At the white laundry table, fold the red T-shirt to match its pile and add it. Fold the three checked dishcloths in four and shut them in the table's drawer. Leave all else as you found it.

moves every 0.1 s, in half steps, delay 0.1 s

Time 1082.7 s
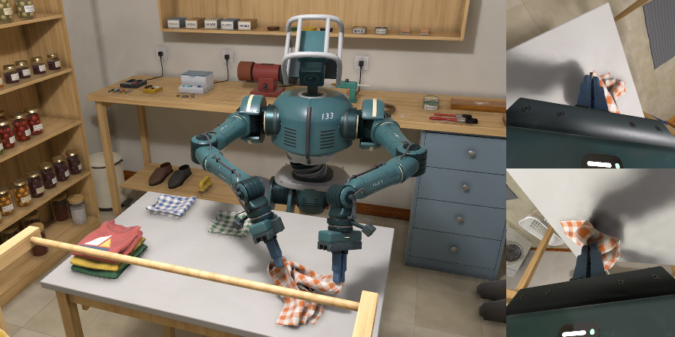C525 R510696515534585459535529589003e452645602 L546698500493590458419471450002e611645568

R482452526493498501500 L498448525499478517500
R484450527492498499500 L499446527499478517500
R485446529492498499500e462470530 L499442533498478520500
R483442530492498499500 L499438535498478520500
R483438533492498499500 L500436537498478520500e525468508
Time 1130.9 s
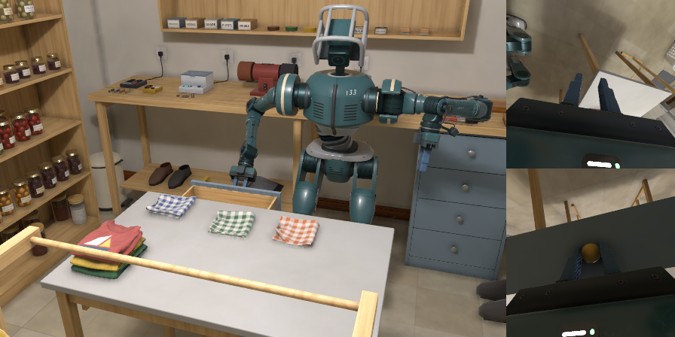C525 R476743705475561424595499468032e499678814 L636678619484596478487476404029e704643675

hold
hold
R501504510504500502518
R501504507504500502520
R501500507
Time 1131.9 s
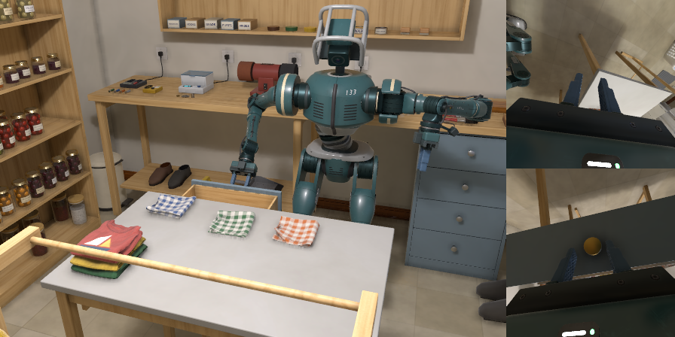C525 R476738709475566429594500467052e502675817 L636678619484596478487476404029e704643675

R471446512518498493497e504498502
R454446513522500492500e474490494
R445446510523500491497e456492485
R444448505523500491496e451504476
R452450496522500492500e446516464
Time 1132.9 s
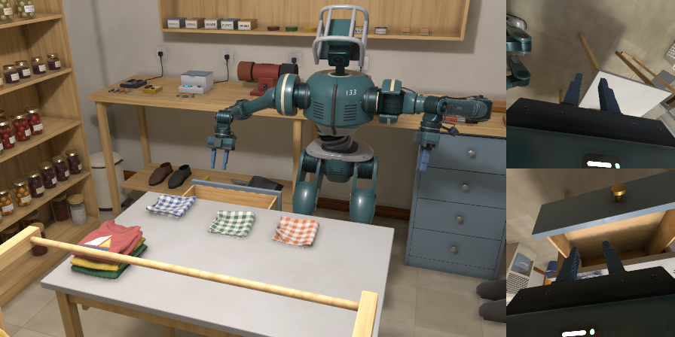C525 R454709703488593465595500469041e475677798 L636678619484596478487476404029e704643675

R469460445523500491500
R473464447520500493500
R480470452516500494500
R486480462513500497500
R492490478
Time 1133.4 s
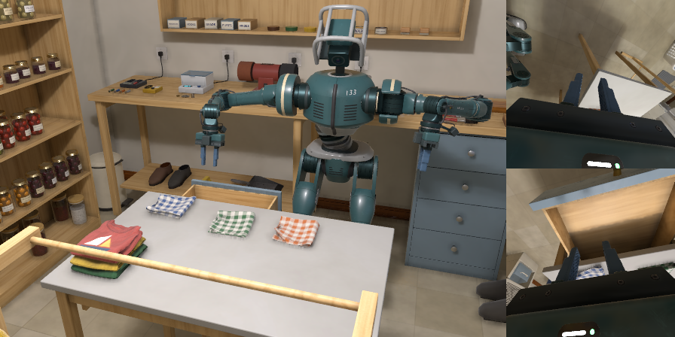C525 R448702692493598480595500468041e457656778 L636678619484596478487476404029e704643675

R496496493
hold
hold
R496498483
R489496462
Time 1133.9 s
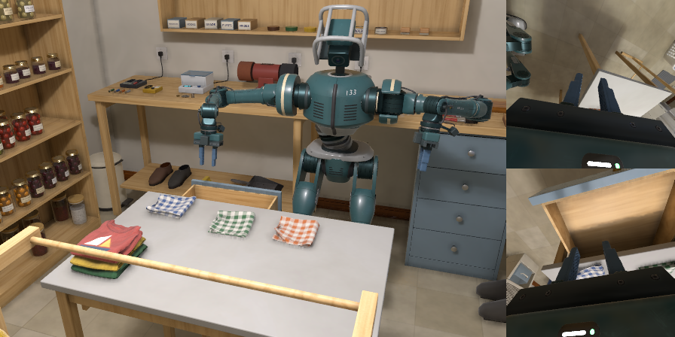C525 R447701689493598480595500468041e456653776 L636678619484596478487476404029e704643675

R482494445
R477496433501500502500
R475496421
R472496414500500503500e496426403
R470498412501502504500e504446400
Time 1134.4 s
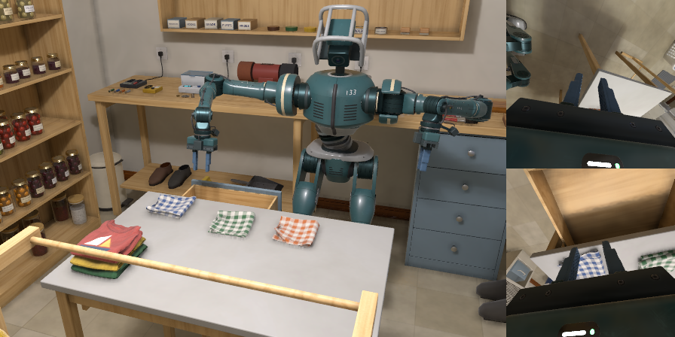C525 R440701669491598482595502468041e452633756 L636678619484596478487476404029e704643675

R472502411501502504500e513450395
R472508411500500506500e520458391
R472514414500500506500e527470393
R471524422501500504500
R474526430501502504500
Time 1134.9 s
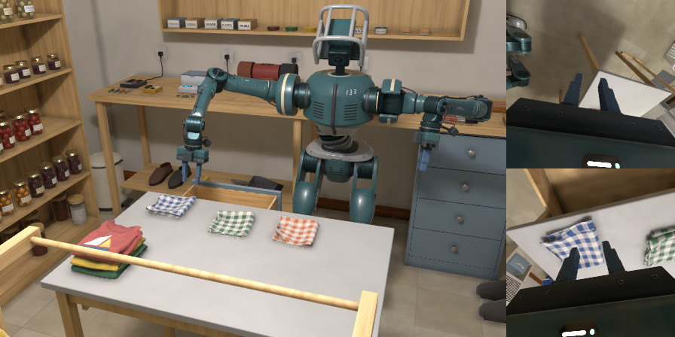C525 R434704649488598483594506467041e457624727 L636678619484596478487476404029e704643675

R480526446501502504500
R486520459e525508442
R492512478500500503500e520494465
hold
R498500501
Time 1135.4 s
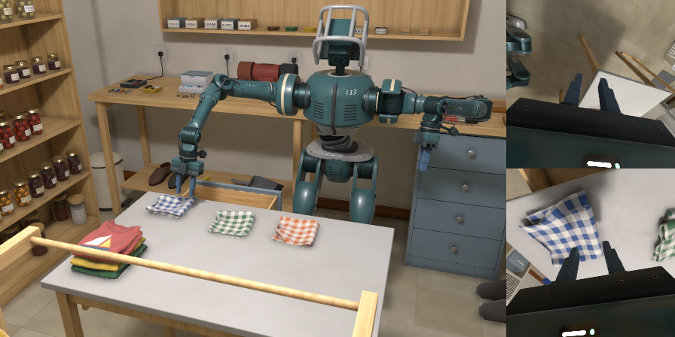C525 R431708639485597483594509466041e462626714 L636678619484596478487476404029e704643675

hold
R498502501
R499512498497500503500
R497522497494500505500e502500499
R497528497491500505500e503496497
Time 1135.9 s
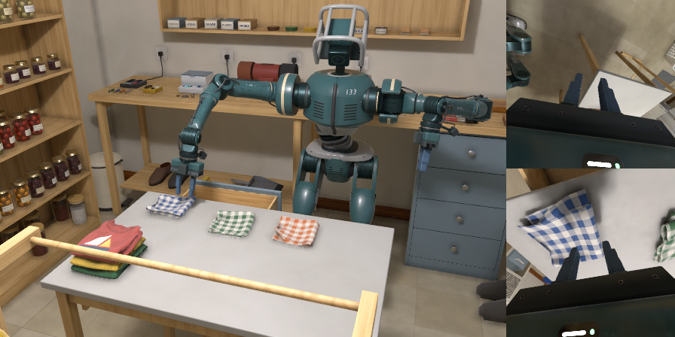C525 R430711639483597481594510466041e462627715 L636678619484596478487476404029e704643675

R498528494491500505500e505496493
R498528494492502506500e505500490
R498528494492502506500e508498488
R500526497e514494480
R499520498e517492477
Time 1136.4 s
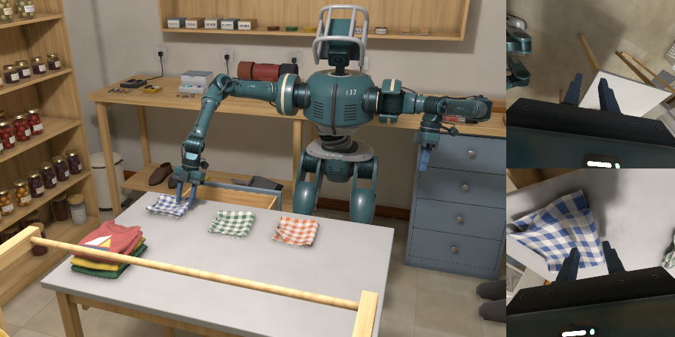C525 R430718638479595475593512465041e464626711 L636678619484596478487476404029e704643675

R502518499e521492472
R500518500e524492469
Re517494480
R497502500500500500494
R496500501
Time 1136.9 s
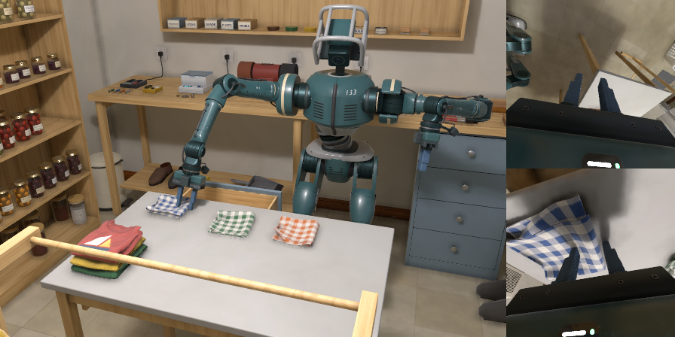C525 R429721638479594475593512465040e469624706 L636678619484596478487476404029e704643675

R494500502500500500488e503498497
R493500504e505496496
R494498502500500500490
R493500504500500500490
R491500502498500501492
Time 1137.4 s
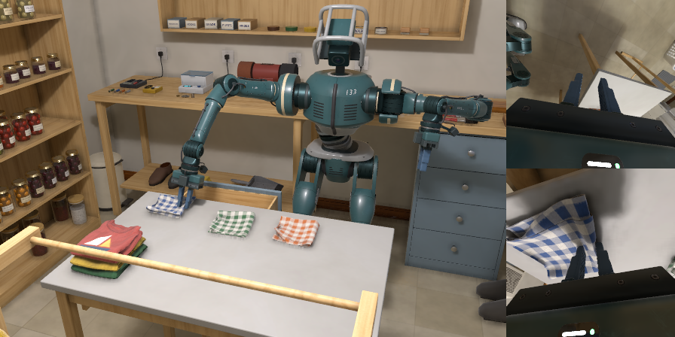C525 R428721639479594475593511465018e469624706 L636678619484596478487476404029e704643675

R491500502
R490498503500500500493e503498497
R491498505500500500494
R494500505
R495502504
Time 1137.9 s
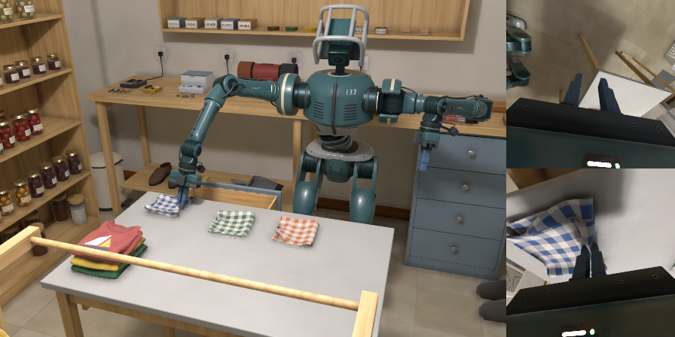C525 R426721640478594474593512464005e469624706 L636678619484596478487476404029e704643675

hold
R500500500500500500490
R500498500
R496488498500498497500
R494476500
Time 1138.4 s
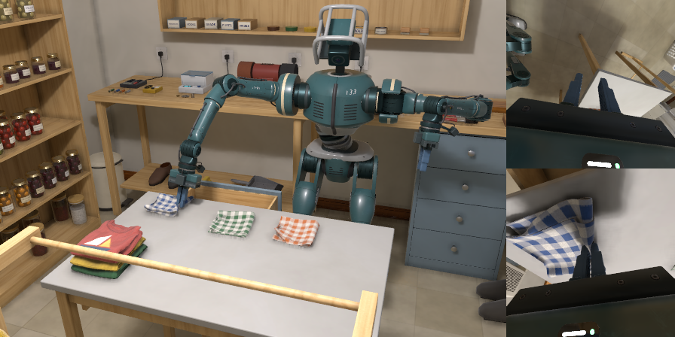C525 R425720640479594474593511465004e468624707 L636678619484596478487476404029e704643675

R496468501499498496500e485494526
R497466500499498496500e481498530
R494466502499500496500e481500530
R496468501499500496500e487498524
R498480501
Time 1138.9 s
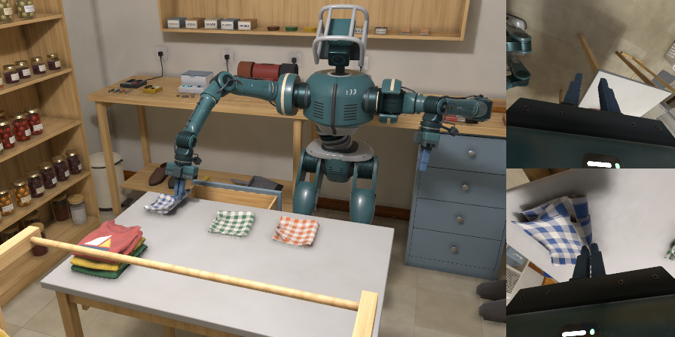C525 R424711640483595473594507466004e464623713 L636678619484596478487476404029e704643675

hold
hold
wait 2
R494488502
R487472506499498498500e487502522
R481456511
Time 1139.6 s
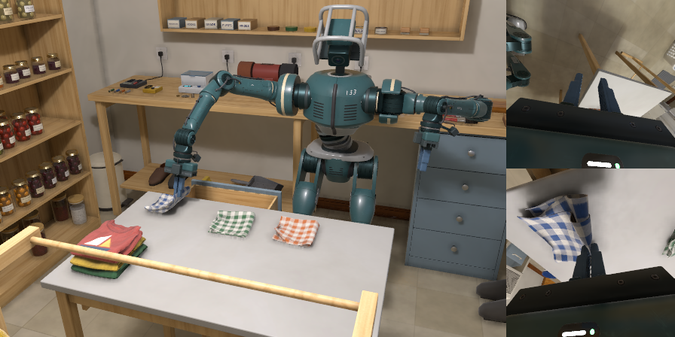C525 R423708640484595473594506466004e463623716 L636678619484596478487476404029e704643675

R482448516499498496500
R491438518
R501432520499500496500
R515428527499498496500
R524430532498498494500
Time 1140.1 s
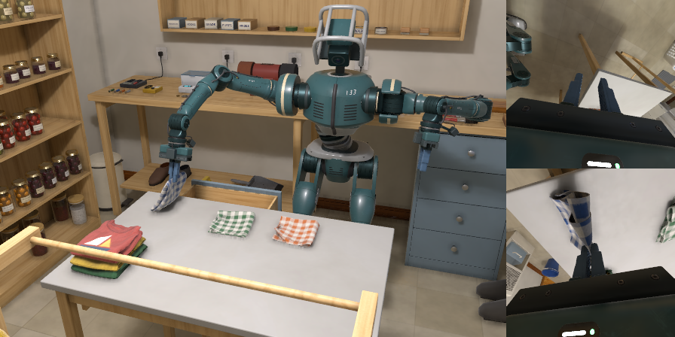C525 R422691646488595471595502468004e461616725 L636678619484596478487476404029e704643675

R533446535499498496500
R538466533
R547484531
R553492528e508470538
R562496526e512468532
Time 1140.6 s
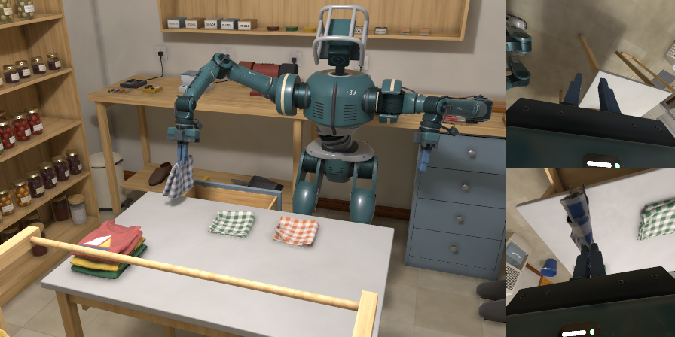C525 R432683654490595471595501468004e462608739 L636678619484596478487476404029e704643675

R570498524e515468530
R578498520e516470525
R582498519e520468520
R584498518e523466515
R582498517500498497500e517476514
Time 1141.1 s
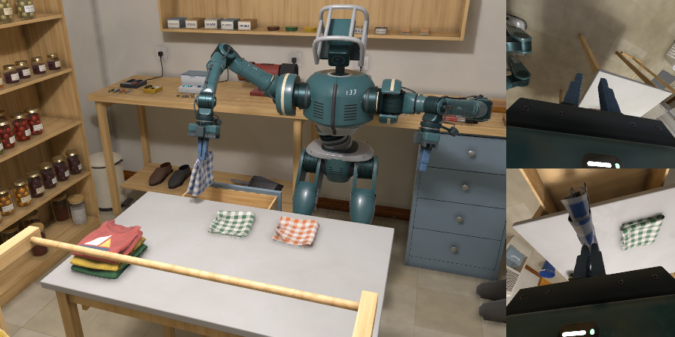C525 R450682660489595471595501468004e467599745 L636678619484596478487476404029e704643675

R580500516e510486512
R577500513e503494510
R574504510e501496504
R573508509e500502497
R572516507e495508491
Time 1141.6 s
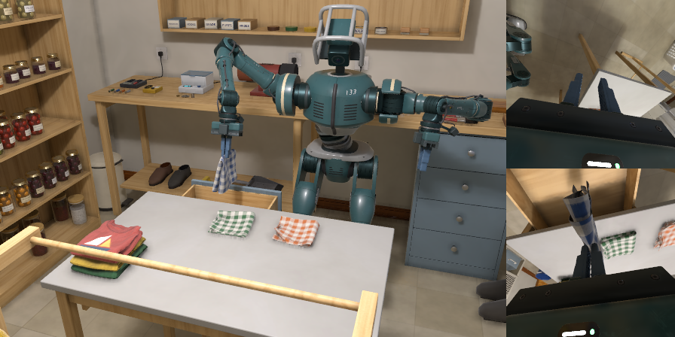C525 R473683664490595471595500468004e468597746 L636678619484596478487476404029e704643675

R569520507e493512485
R570526506e495508475
R570528506e496512467
R565528502e491518465
R558528500e489526465
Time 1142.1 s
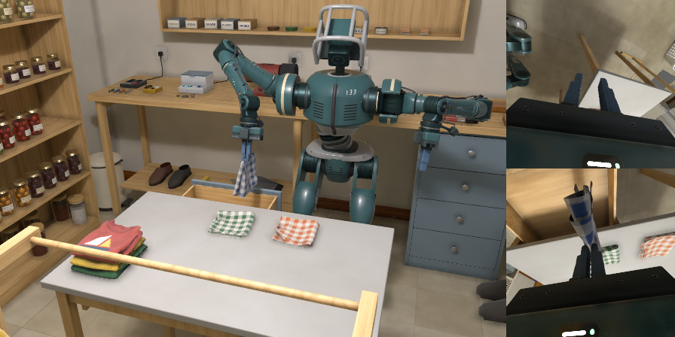C525 R490688665490595471595501468004e467600739 L636678619484596478487476404029e704643675

R547524500e490524467
R536518499e498512473
R518508500
hold
R500500500
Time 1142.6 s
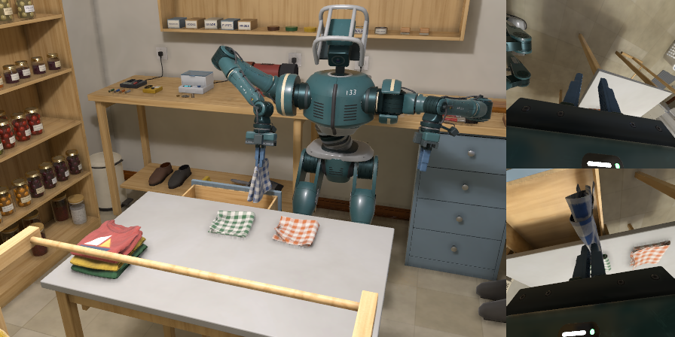C525 R499693665490595471595500468004e466602734 L636678619484596478487476404029e704643675

hold
hold
hold
hold
hold
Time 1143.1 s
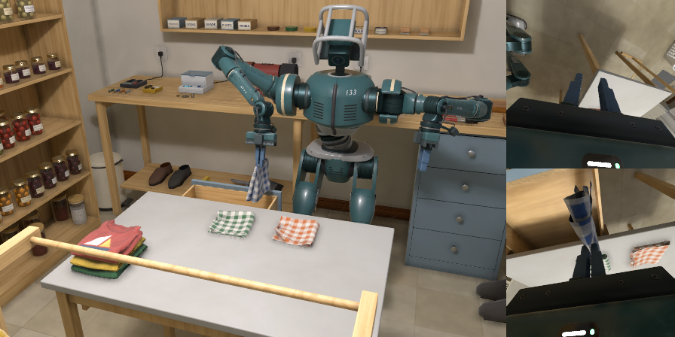C525 R499693665490595471595500469004e466602734 L636678619484596478487476404029e704643675

hold
hold
hold
hold
hold
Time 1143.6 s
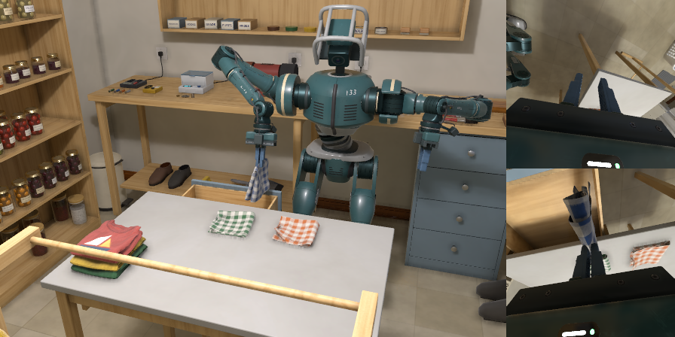C525 R499693665490595471595500469004e466602734 L636678619484596478487476404029e704643675

hold
hold
hold
hold
hold
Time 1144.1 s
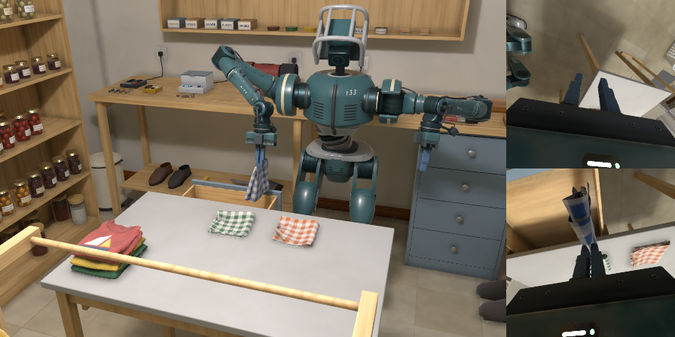C525 R499693665490595471595500469004e466602734 L636678619484596478487476404029e704643675

hold
hold
hold
hold
hold
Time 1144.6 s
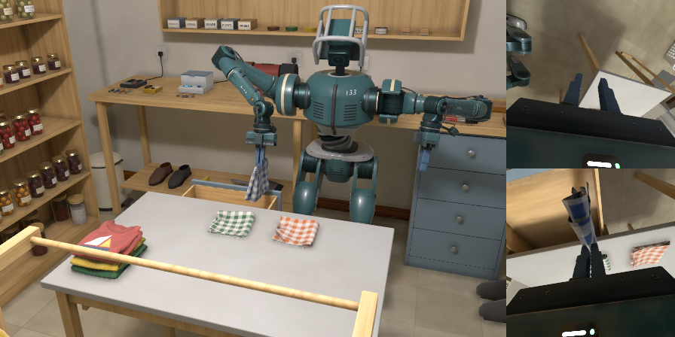C525 R499693665490595471595500469004e466602734 L636678619484596478487476404029e704643675

hold
hold
hold
hold
hold
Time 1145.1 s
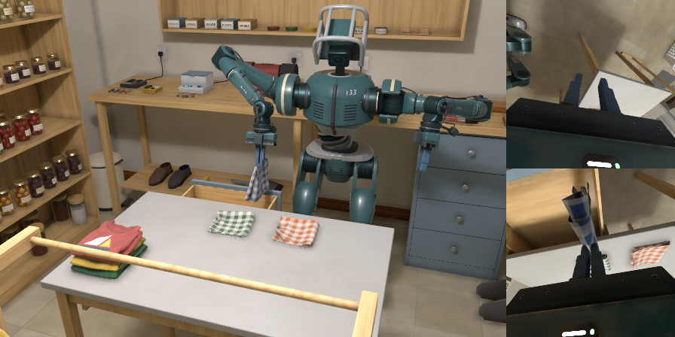C525 R499693665490595471595500469004e466602734 L636678619484596478487476404029e704643675

hold
hold
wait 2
R500504500 L500504500
R500516500e500518500 L500518500e500516500
R500534500e498536501 L500534500e500536500
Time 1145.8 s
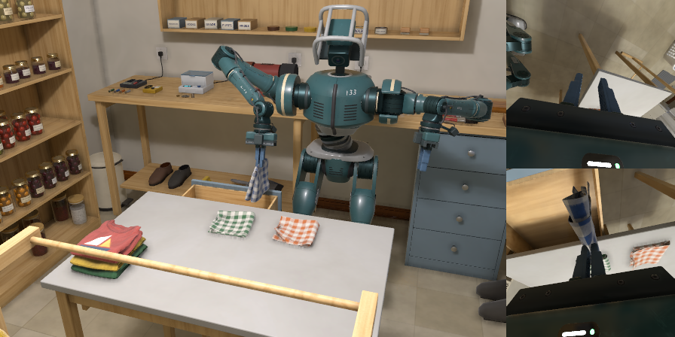C525 R499694665490595471595500469004e466604733 L636679619484596478487476404029e704644675

R500548500e499546498 L500548500e500546500
R500552500e500546494 L500552500e501544502
R500550500e499544496 L500550500e501542502
R500544500e500542500 L500542500e500542500
R500530500e501540507 L500530500e499540498
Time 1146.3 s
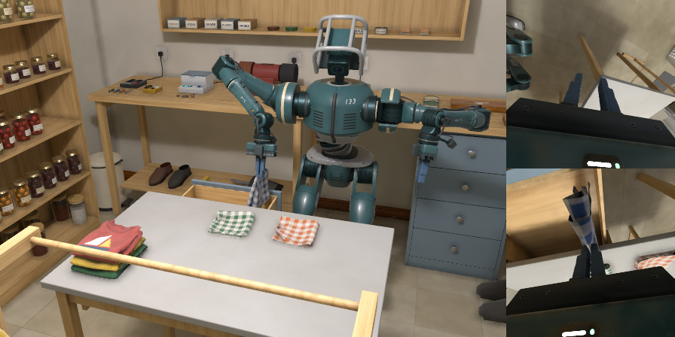C525 R499706665490595471595500469004e466616733 L636692619484596478487476404029e704656675

R500514500e499524508 L500514500e499526498
L500502500
hold
hold
hold
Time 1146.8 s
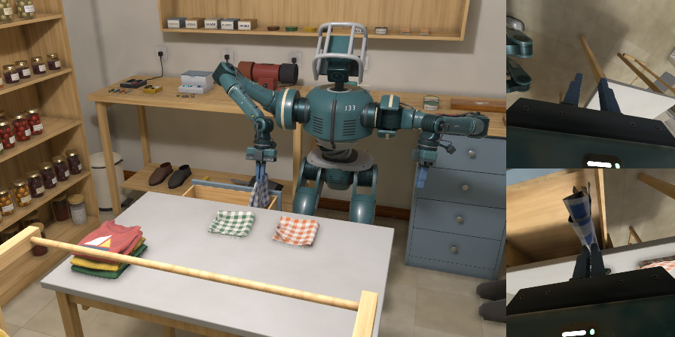C525 R499709665490595471595500469004e466619734 L636694619484596478487476404029e704659675

R503502500
R509512498502500499500e494514490
R513522494500502497500e489526481
R512532492499502496500e491526477
R510538494498500494500e495520478
R507540496496500493500e493522485
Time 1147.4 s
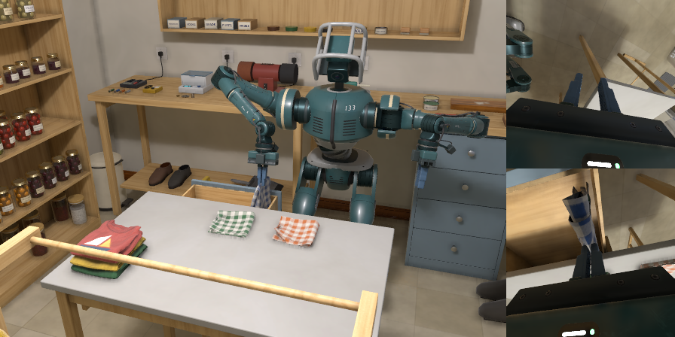C525 R501714664492595471595498468004e464623729 L636694619484596478487476404029e704659675

R499538498497500490500
R481534503496500485500e478526524
R465528509494500481500e471532549
R458522512493500480500
R456520513494502481500
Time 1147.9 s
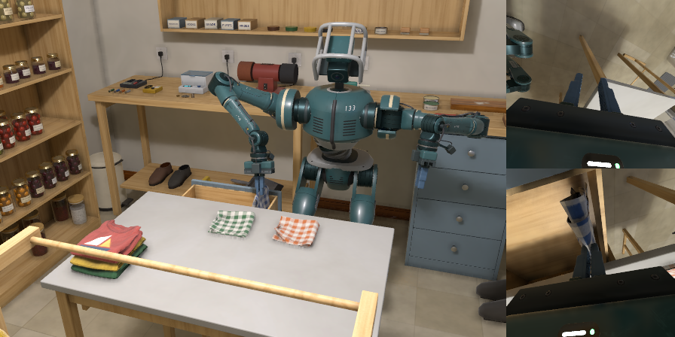C525 R496724665506594466593483468004e458632737 L636694619484596478487476404029e704659675

R458520512496502483500
R459522511499502483500
R461526512499502483500
R461528512499502483500
R462530511501500483500
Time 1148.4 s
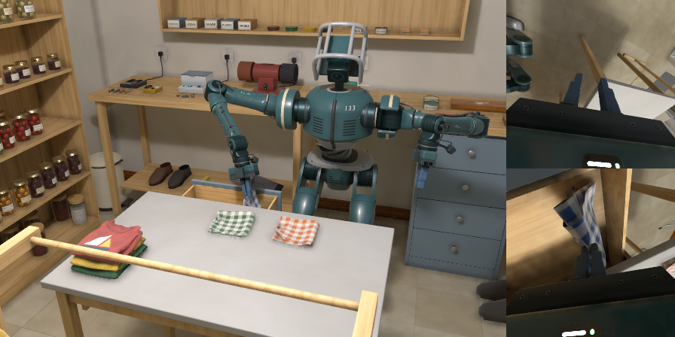C525 R486730668521591464588467467004e453644751 L636694619484596478487476404029e704659675

R465532511501500483500
R467534510503502485500
R465534511504502483500
R467532510504500483500
R467532510503500482500e498514494
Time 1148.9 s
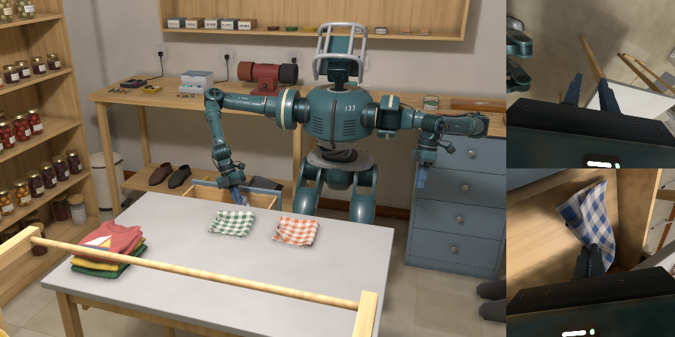C525 R478738671533588466582455465004e451653754 L636694619484596478487476404029e704659675

R470530507501502483500e498508486
R474528506503500485500e499508483
R480524507502500487500e499510483
R484518506502500490500e500504484
R491508502
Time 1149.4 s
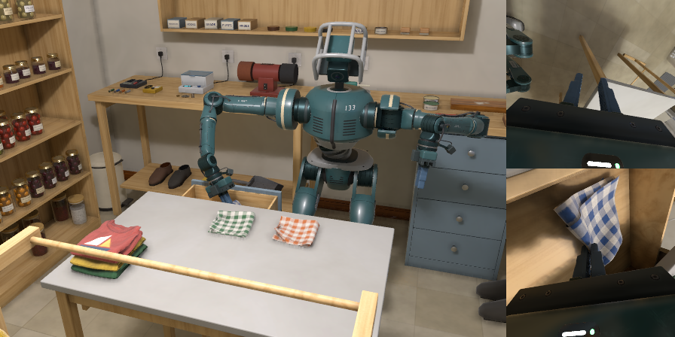C525 R471745673546583468575445464004e451654750 L636694619484596478487476404029e704659675

hold
hold
hold
R500502500
R494508502500500494500
R488514502499500490500e500506484
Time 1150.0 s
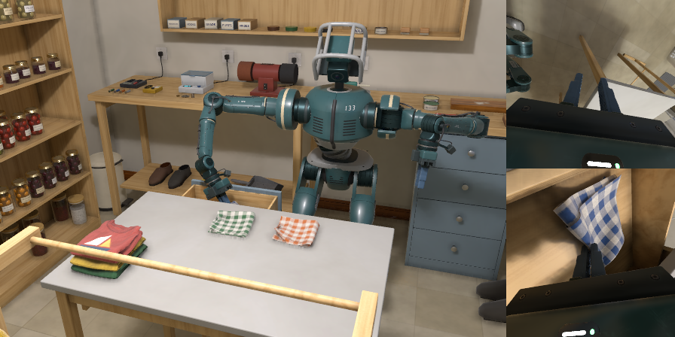C525 R470746673547582468574444464004e451655749 L636694619484596478487476404029e704659675

R488516502498500491500e502496480
R493514501499500496512e502494480
R496506501499502498500e501496492
R498500501500500500517
R498498501500500500500
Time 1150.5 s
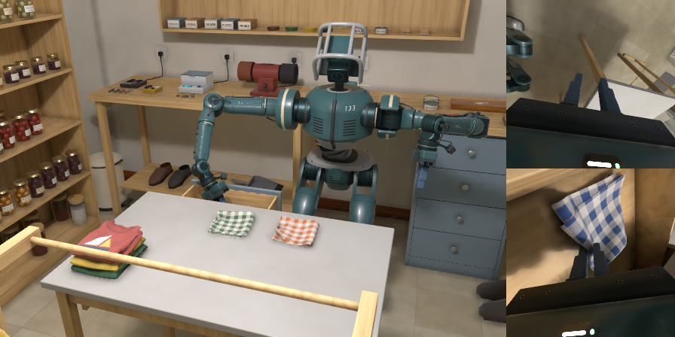C525 R468749673551579467571439464020e451654746 L636694619484596478487476404029e704659675

R496498501
R485498504500500503500
R478494508501500504500
R471488512504498507500
R469484513506496510504
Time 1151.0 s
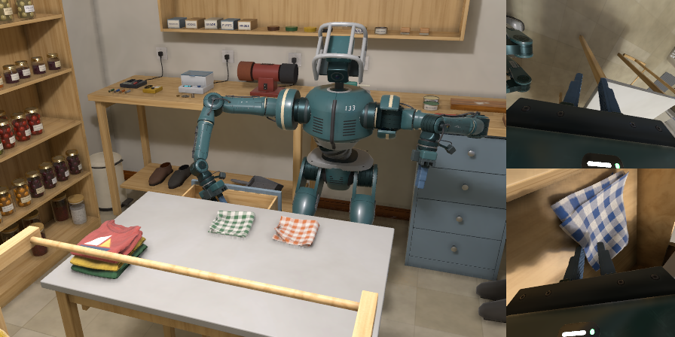C525 R465748675549581468572441464024e451653748 L636694619484596478487476404029e704659675

R472472511506498516500
R479462510507498520505
R488462508506498519500
R492468506506496516500e508460501
R495464507507494515500
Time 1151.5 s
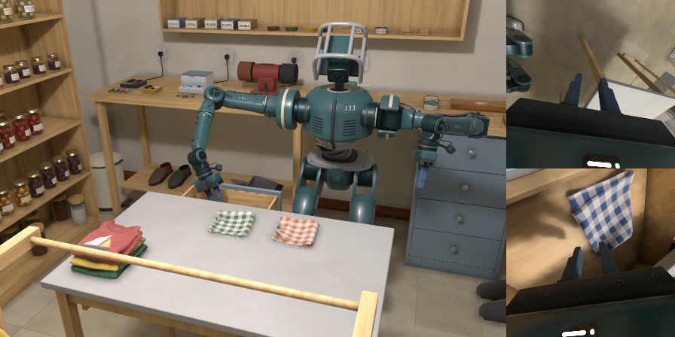C525 R459740677537589473581455463029e453645751 L636694619484596478487476404029e704659675

R495450507508494519505
R498440507508494522500
R498432504507494523504
R501424502507496523500e534422497
R504420499505496522500e539422496
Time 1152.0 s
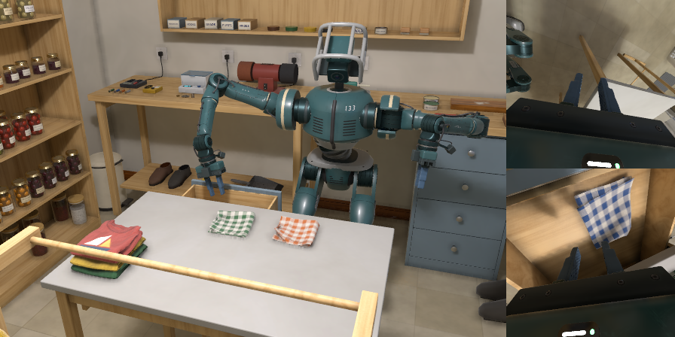C525 R457725679520596481590474465038e459628751 L636694619484596478487476404029e704659675

R509424498504494520500e538432499
R510430497503494516504e534444503
R509442498503496513500
R507454496502498509500
R506476498
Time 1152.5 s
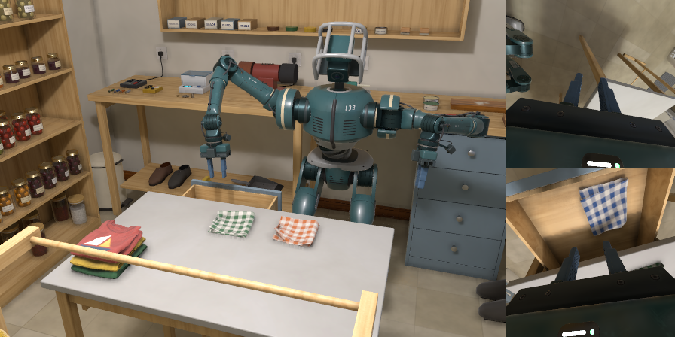C525 R459707678505599484594490467042e467614751 L636694619484596478487476404029e704659675

R502492499
hold
hold
R503516497502498499500
R507534496505496496500
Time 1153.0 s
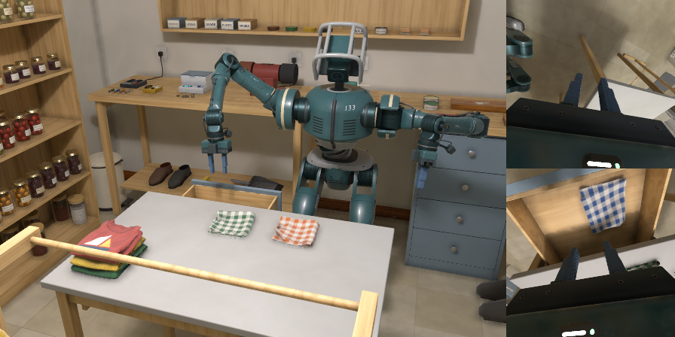C525 R459705678505599485594491468042e467614751 L636694619484596478487476404029e704659675

R510550494509494495500
R513560494510492494500
R513572494510492494500e486530449
R513580494508492494500e487534445
R513582494507494496500
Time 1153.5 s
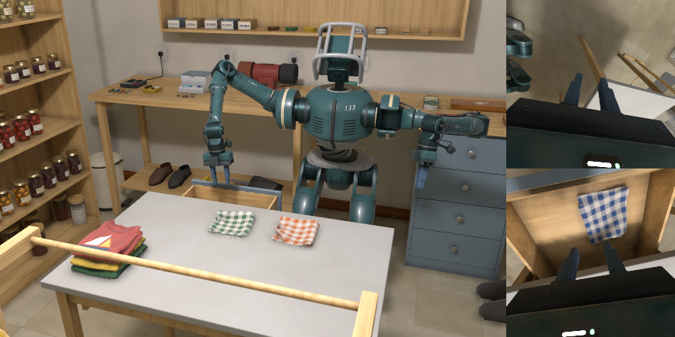C525 R463723677511599494596488474042e463621739 L636694619484596478487476404029e704659675

R512580495504496499500
R510574497502496499500
R509566498
R506554498500500500500
R503540497
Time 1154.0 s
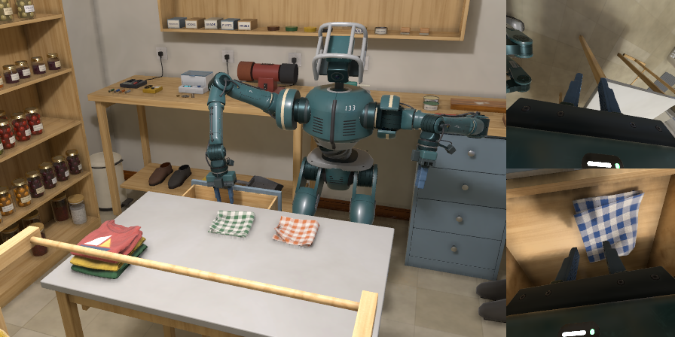C525 R466741676513599497596487476042e461631728 L636694619484596478487476404029e704659675

R502522499
hold
hold
hold
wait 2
R500514500
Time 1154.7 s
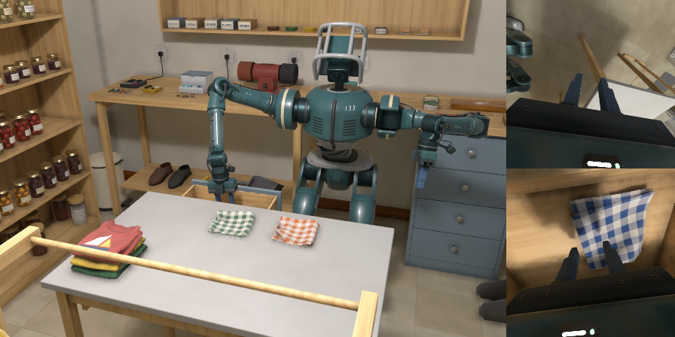C525 R466744676512599497596487476042e461632727 L636694619484596478487476404029e704659675

R502526499
R502534499
R502532499e502516477
R501528502
R501522502
